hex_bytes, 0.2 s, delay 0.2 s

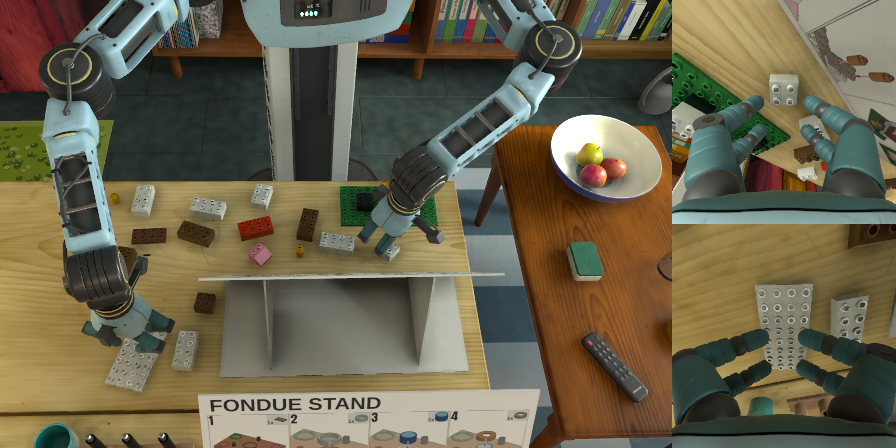R -298 961 413, 0 100 0, 97 0 -25, 24, tips 19 -21 109, 19 20 109, -19 20 109, -19 -21 109. L 121 955 625, -15 98 13, -64 0 -76, 40, tips 19 28 131, 19 -28 131, -19 -28 131, -19 28 131. Base. Camera 1001, 3 83 56, 100 -4 0

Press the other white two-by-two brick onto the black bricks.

800800800800800800C738008008008008008008008008008008008008067F9831800800800A7D8007E780680081F80080081D7FE8007E4801800800800
